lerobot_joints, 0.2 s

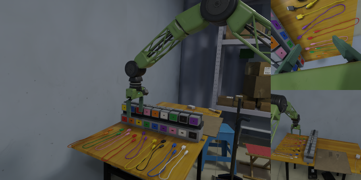R joints 3 44 84 -1 51 0, 966 -48 174, 1 -1 -100, 4 100 -1, 104. Torso joints 574. Base. Camera 457 751 472, 53 -83 -18, -84 -54 1
{"j1.pos": 2.9, "j2.pos": 44.5, "j3.pos": 83.9, "j4.pos": -0.7, "j5.pos": 51.3, "j6.pos": 0.0, "grip.pos": 100, "t1.pos": 574.2, "forward.pos": 0.0, "left.pos": 0.0, "turn_left.pos": 0.0}

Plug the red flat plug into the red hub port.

{"j1.pos": 2.7, "j2.pos": 44.8, "j3.pos": 85.0, "j4.pos": -3.2, "j5.pos": 48.1, "j6.pos": 10.9, "grip.pos": 62, "t1.pos": 574.2, "forward.pos": 0.0, "left.pos": -0.1, "turn_left.pos": 0.0}
